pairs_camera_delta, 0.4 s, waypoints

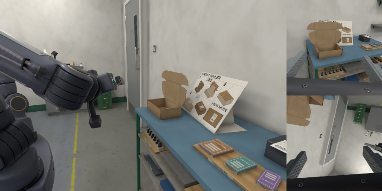R -128 -27 531, 5 -6 100, -95 30 7, 110. L -421 -170 1023, 100 8 -4, -6 28 -96, 110. Base. Camera 406, 0 -96 -26

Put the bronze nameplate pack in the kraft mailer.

R: position x=+35 y=+7 z=+13 rotation rx=-13.3 ry=-8.4 rz=-23.1 | L: position x=+0 y=+0 z=+0
